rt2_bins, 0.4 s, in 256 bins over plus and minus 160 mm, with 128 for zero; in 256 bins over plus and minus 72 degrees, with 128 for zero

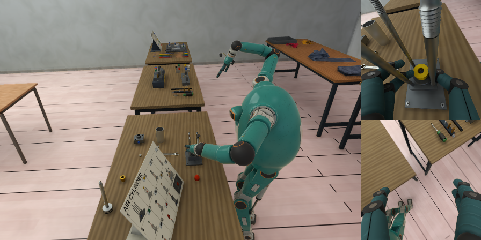R 330 -422 344, 41 -8 -91, -18 -98 1, 126, tips 0 -75 146, 12 74 147, -12 74 147. L 373 227 75, 40 -70 -59, -92 -34 -21, 36, tips 0 23 147, 12 -41 146, -12 -20 148. Base. Camera 69 1298 940, 29 -81 -51, -95 -32 -3

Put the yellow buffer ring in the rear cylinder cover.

0 128 128 128 128 128 128 0 128 128 128 128 128 128 128 128 128 128 128 123 128 128 128 212 128 128 128 128 128 128 128 128 128 128 128 128
